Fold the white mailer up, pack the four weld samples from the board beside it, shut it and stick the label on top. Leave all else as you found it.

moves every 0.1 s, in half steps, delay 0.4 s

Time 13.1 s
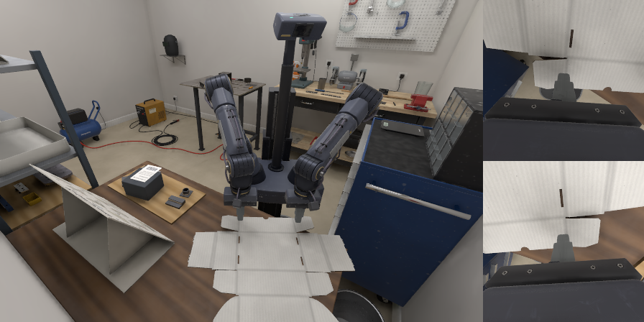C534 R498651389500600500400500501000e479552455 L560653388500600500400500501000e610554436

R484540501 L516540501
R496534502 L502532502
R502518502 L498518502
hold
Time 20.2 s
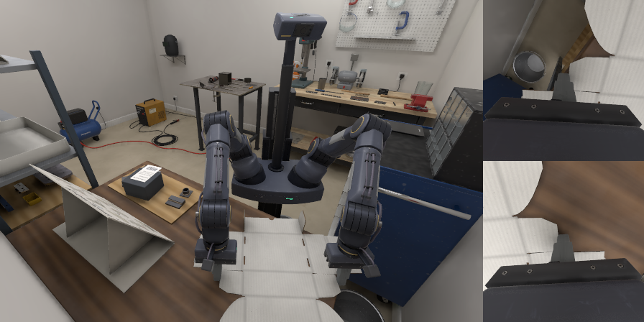C534 R487659339498599486400499503000e484573421 L577659337501599486400501502000e606572412

R544476501 L456476505
R548486501 L452484505
R550494501 L450492505
R550498499 L450498503e481512489
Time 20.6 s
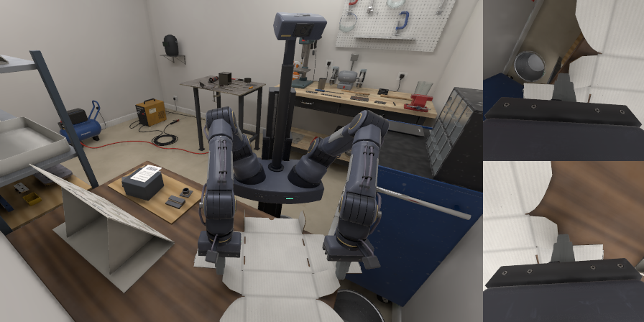C534 R490651339498599486400498503000e487571422 L573651337501599486400502502000e604571413

R548494501 L452496505
R548504501 L454504505
R544516501 L456516505
R540528500 L460528504
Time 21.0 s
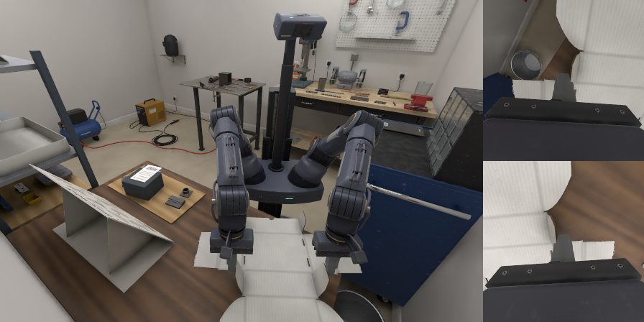C534 R500649339499599486400499502000e490570422 L564649337500599486400500502000e600572412

R532536502 L468536502
R522542501 L480542501
R514542501 L488542501
R506532502 L494532502
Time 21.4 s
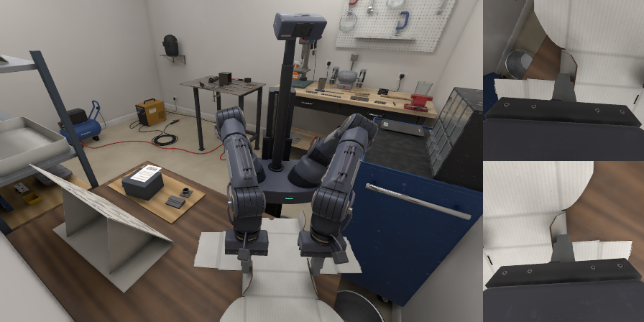C534 R509652339499599486400500502000e495571421 L554652338500599486400500502000e595574410

R500516502 L500518502
R498510502
hold
hold
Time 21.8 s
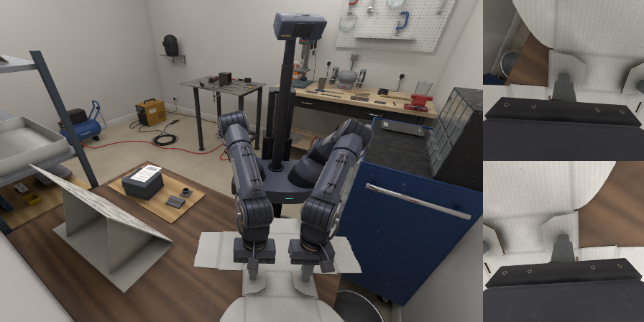C534 R513659338500599486400500502000e497574419 L551659338500599486400500502000e592577409

R494490504 L508486502
R486470503 L518462503
R468440506 L538432506
R455424515 L553418515500502500540
R450422529 L552420531500506500540
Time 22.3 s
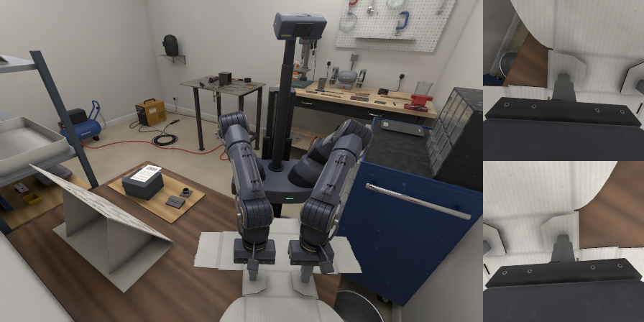C534 R513660338500599486400500502000e497574419 L551660338499599486400499502000e592577408

R458432542500494500540 L535436546502512498540
R477454553502476502540 L505462556504532496540
R493474560504456504540 L479482561504552496540
R504488562504442504540 L464494562506566496540
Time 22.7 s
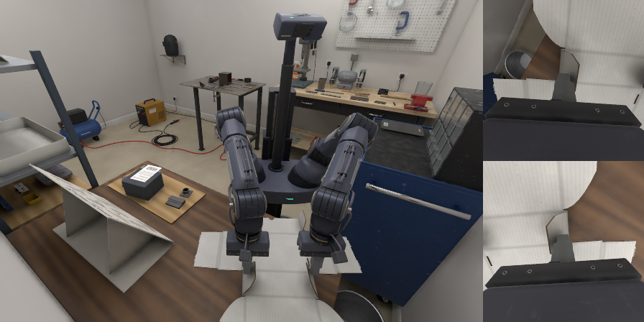C534 R505647340500599486400500502000e492568425 L559646339499599486400500503000e600569415

R506494562506438504540 L462496564506568496540
R508496565506436504540 L462498566506570496540
R510496565506436504540 L460498566506572496533
R510494565506436504535 L460496566508570496500
